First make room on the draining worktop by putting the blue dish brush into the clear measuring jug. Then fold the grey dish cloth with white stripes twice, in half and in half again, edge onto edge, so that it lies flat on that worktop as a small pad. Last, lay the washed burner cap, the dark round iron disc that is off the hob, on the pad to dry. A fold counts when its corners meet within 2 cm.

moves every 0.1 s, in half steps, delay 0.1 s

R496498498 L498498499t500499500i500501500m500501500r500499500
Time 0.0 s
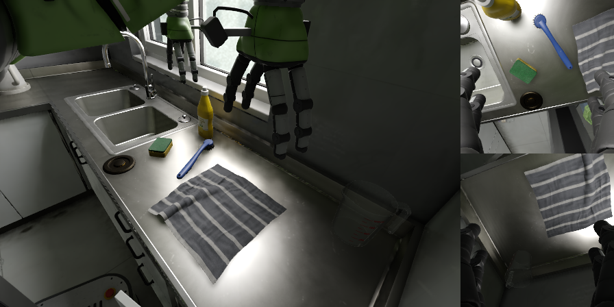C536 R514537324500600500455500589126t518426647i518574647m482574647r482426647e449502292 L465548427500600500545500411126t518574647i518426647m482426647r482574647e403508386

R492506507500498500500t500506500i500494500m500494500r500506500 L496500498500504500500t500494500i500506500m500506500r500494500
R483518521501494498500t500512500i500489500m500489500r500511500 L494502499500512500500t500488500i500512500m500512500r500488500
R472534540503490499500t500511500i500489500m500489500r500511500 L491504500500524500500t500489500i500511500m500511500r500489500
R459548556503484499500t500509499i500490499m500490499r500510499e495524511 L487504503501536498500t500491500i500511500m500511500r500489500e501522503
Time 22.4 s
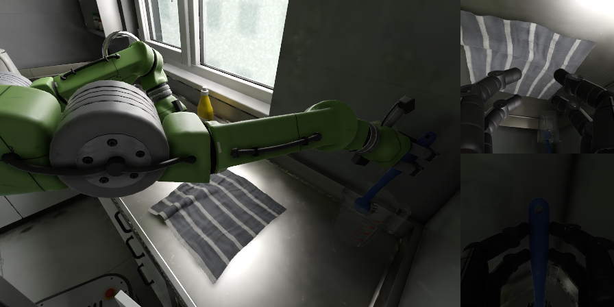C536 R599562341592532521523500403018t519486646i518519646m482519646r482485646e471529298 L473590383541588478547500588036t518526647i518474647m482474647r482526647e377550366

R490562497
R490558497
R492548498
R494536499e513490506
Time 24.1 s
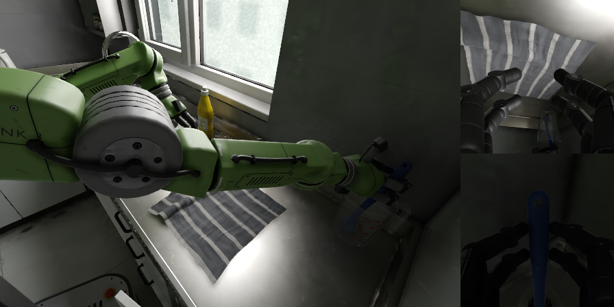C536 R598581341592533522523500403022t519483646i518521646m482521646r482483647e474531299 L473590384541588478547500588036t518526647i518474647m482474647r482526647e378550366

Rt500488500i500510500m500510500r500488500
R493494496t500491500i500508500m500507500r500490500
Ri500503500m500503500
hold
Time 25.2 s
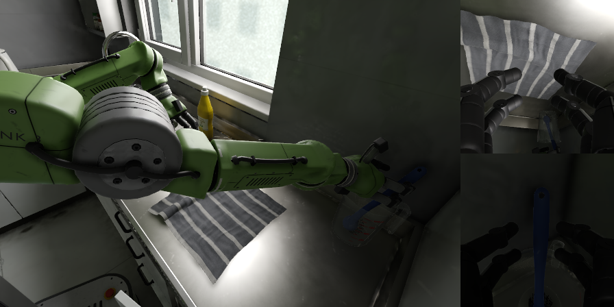C536 R598581341592533521523500403043t519471646i518530646m482529646r482471647e474531299 L473590383541588478547500588036t518526647i518474647m482474647r482526647e378550366

R472484493t500504499i500494499m500494499r500507498 L502504492508504506500
R459478489t499500500i500500501m500499500r500501500 L503506490509506509500
R449468486t500503499i500496499m500495499r500504499e441528480 L504508487510508512500
R438462485502502501500t500513496i500481494m500481494r500518494 L505510485511510514500
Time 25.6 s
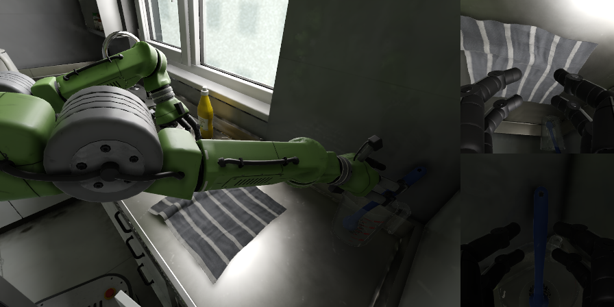C536 R591578339592534521522500403038t518473646i518527646m482526646r482475646e465533296 L473591382535592481551498586036t518526647i518474647m482474647r482526647e381549366

R426468488507504512500t500502500i500495499m500496499r500504499 L506512483514512516500
R421472488512510526500t500496502i500505502m500506502r500494502e434502481 L508512484514512516500
R421480493516512535500e444516486 L509512482513512515500
R424492501517514542500r500493502e461506492 L508514484512512517500e521498499
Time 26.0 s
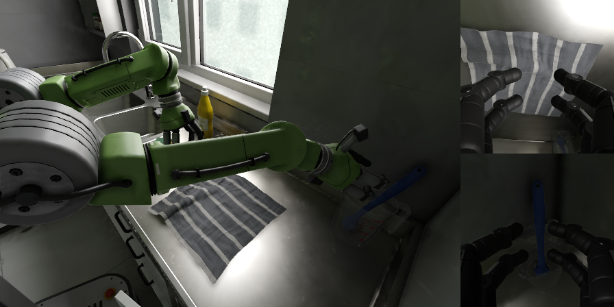C536 R575574336586546519516510402033t518475646i518524646m482524646r482477646e451535292 L475594378522597488558497581036t518526647i518474647m482474647r482526647e387547365

R428496502516516544500e487494500 L509512482514512518500e538488496
R428504501516520544500 L509514482514512518500
R428510498516522544500 L509512482512512517500
R428514496514524545500 L506512483510512516500
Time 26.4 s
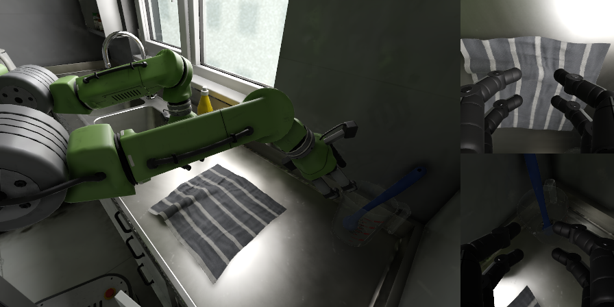C536 R561575337573566516501523403036t518474647i518526647m482526647r482474646e447534291 L476597376511599495565497576036t518526647i518474647m482474647r482526647e393545365

R428516498511524546500 L505512485508510515500
R428520498509526545500 L504510487507508512500
R429524499508528544500e506490510
R429530499506530543500e510496512
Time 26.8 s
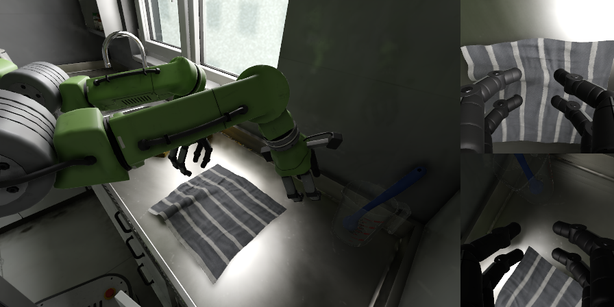C536 R546581336552585511476527407036t518474647i518526647m482526647r482474646e445531291 L478600373500600500570500571036t518526647i518474647m482474647r482526647e400543363

R429534499504530542500e512498512 L496498500500500500500
R429536499502532541500e514504512 Le502496501
R429542499500532540500
R432546498499532539500e517508515 Le504496502
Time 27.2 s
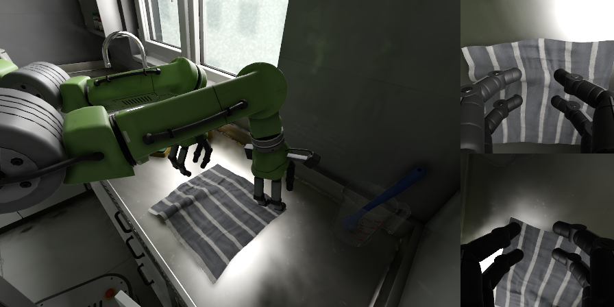C536 R530589335527596505450519415036t518474647i518526647m482526647r482474646e446531293 L477600373500600500570500571036t518526647i518474647m482474647r482526647e401543363

R441544498496528536500
R450538498497524530500
R462526499498518521500 L500498500
R471518499499512515500
